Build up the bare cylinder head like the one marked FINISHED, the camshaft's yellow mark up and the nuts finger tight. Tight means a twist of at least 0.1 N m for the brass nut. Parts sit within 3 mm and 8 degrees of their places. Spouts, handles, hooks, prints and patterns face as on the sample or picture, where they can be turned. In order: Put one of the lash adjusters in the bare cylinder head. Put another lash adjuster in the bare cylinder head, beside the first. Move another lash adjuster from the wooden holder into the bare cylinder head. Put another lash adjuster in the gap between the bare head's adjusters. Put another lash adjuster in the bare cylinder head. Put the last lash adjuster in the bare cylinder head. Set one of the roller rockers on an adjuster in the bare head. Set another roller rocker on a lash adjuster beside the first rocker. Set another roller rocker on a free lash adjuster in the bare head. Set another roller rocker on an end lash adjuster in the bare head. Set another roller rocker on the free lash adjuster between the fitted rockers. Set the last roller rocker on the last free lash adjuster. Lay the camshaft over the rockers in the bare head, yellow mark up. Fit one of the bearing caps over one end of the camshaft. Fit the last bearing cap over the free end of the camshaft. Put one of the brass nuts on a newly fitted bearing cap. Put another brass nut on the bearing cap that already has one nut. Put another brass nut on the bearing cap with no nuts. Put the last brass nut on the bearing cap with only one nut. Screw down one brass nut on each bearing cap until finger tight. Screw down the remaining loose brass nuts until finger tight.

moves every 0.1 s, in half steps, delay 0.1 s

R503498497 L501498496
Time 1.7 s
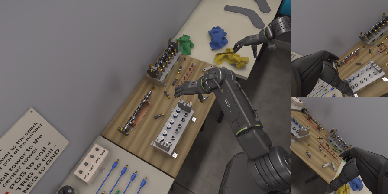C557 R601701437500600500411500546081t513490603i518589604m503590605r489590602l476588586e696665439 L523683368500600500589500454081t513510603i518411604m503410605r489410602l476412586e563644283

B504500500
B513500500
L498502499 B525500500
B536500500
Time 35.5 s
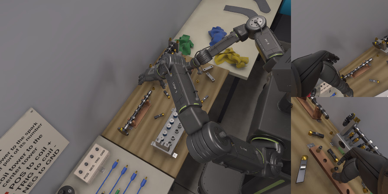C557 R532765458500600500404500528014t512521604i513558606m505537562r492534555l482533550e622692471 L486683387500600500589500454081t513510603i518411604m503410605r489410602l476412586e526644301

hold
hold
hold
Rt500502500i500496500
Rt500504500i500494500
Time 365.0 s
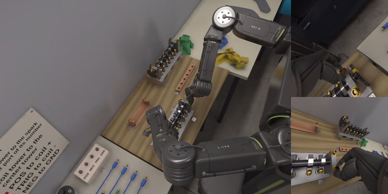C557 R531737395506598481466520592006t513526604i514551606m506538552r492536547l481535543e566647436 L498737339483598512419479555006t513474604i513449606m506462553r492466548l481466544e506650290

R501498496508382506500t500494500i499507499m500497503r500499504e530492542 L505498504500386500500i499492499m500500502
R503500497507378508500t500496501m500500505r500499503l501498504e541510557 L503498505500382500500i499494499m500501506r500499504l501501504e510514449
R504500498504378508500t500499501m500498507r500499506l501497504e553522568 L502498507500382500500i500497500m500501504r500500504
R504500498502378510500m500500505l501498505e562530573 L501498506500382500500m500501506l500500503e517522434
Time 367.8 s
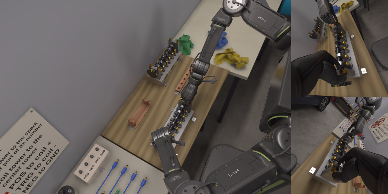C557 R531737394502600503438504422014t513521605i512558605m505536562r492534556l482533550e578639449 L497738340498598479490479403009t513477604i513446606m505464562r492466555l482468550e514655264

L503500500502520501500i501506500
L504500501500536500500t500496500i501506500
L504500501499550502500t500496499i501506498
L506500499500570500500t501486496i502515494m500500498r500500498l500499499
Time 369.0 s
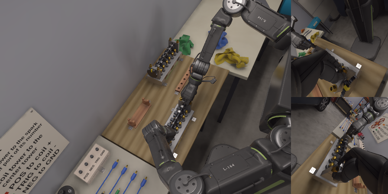C557 R531737394502600503438503422014t513521605i512558605m505536562r492534556l482533550e578639449 L498738340483598488421479442002t514472604i513452605m505463557r492466551l483467546e510659272

L503498500497516500500
hold
Lt500475489m500499498r500499498l500499499
hold
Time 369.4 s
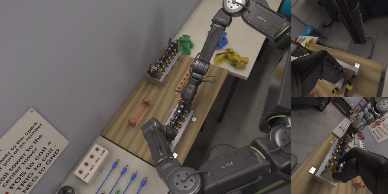C557 R531737394502600503438503422014t513521605i512558605m505536562r492534556l482533550e578639449 L498738340482598490414479454002t515472604i513452605m505463554r492466549l482467545e510659274

hold
Lt499487496i502514495
L504496498t500499500i500501500m500501501r500501501l500501501
L504494498t500501500i500499500
L503494500502494501500t500501500i500499500
L500494500504464498500t500502499i500499499e507494482
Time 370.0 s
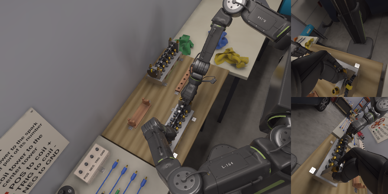C557 R531737394502600503438503422014t513521605i512558605m505536562r492534556l482533550e578639449 L498737340481598490414479454005t515474605i513450606m505463554r492466549l482467544e510659274

L500496500508428493500t500502499i500498499
L500498500510404490500t499506500i499492499m500500502r500500502l500500501
L498500499513394490500t498504500m500502503r500501502e526496446
L498500499513390493500m500500506r500499504l500499503
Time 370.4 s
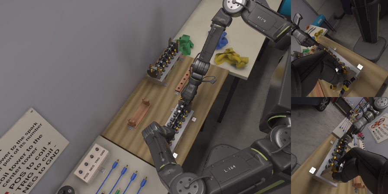C557 R531737394502600503438503422014t513521605i512558605m505536562r492534556l482533550e578639449 L498737340488598488434483427009t515477604i513448605m505463554r492467549l482467545e512658269

L498498499514390496500i500499500m500499504r500499503l500500503
L501498498515390497500m500500503r500500502
Re498498499 L503496500516396500500m500500502r500500502e532510454
L504496501513426500500m500500502l500500501
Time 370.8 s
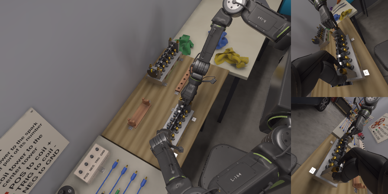C557 R531737394502600503438504422014t513521605i512558605m505536562r492534556l482533550e578639449 L497737339498600491492490401014t513479604i512442605m505464559r492466553l482467548e517657259

Lm500500502r500500502l501500501
L502498501504486501500l501500502
Lm500499502
Lm500499501l500500501
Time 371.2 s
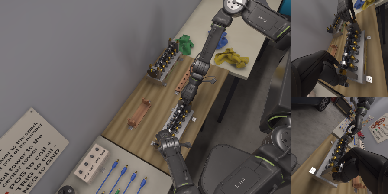C557 R531737393502600503438503422014t513521605i512558605m505536562r492534556l482533550e578639449 L497737340500600496524496403014t513479604i513442605m505464561r492466555l482467549e520659255

hold
R506500499500498500500t500506500i500496501e493492492 L504500501500502500500t499496500i500503500
R506502499500496500500e485486480 L503502503501504498500
R503504500i500495500e482482475 L503504503i500503500
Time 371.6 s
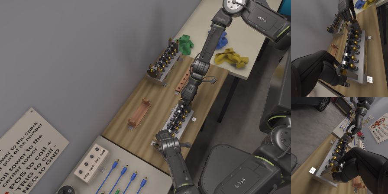C557 R531737394502600503438504422013t513522605i512558605m505536562r492534556l482533550e578639449 L497737340500600497524497403013t513479604i513443605m506463562r492467555l482467550e520659255

R502504501t500505500i501493500e488488483 Lt500497500i500503500
R503502500500498500500t499500500i501493500e492492488 Lt500497500i500503500
Ri501494500e495496493 Li500503500
R508500493498504499500t500500499i501493499e519536531 L503498500500508500500t500497500i500504500
